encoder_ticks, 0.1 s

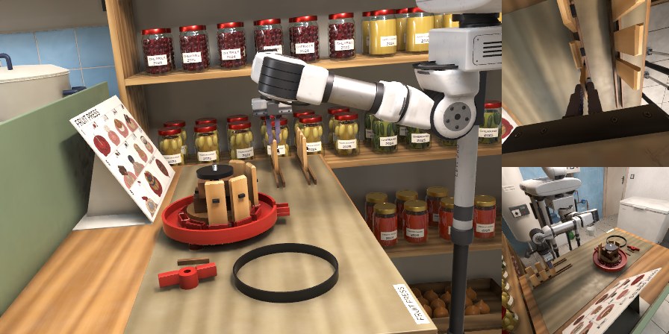R joints -7 107 87 101 73 90 -5, 591 -353 112, 0 0 -100, -100 -1 0, 9. Torso joints 619. Base. Camera 669 1052 432, 0 -96 -27, -100 2 -8
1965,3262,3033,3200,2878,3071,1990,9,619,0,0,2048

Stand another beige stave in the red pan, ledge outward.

1963,3267,3027,3197,2871,3077,1993,0,619,0,0,2048
